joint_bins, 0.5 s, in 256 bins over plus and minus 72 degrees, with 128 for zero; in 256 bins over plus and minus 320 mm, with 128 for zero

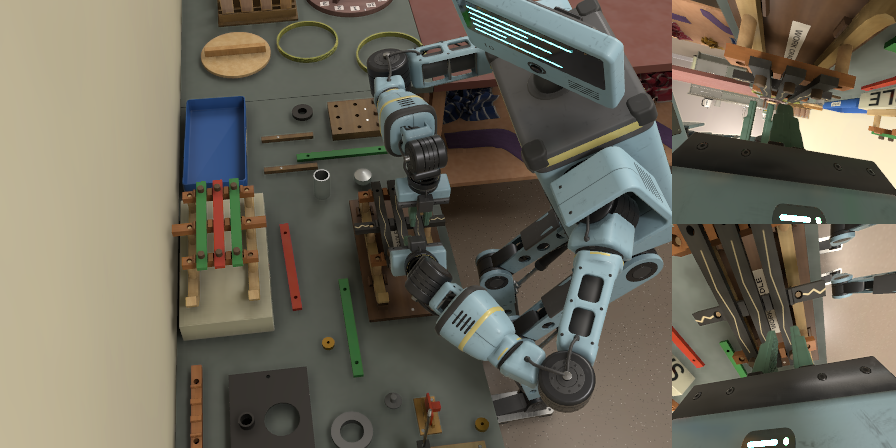R joints 110 3 -82 105 84 -99 10, 371 61 127, 0 -1 -100, -100 0 0, 19. L joints 73 62 -57 124 112 -48 -50, 405 121 128, 0 -87 -50, 100 1 0, 0. Torso joints 394. Base. Camera 660 1141 1459, -6 -63 -77, -99 11 -2

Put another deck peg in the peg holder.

129 113 127 113 126 128 127 45 128 128 128 128 128 128 128 0 128 128 128 128
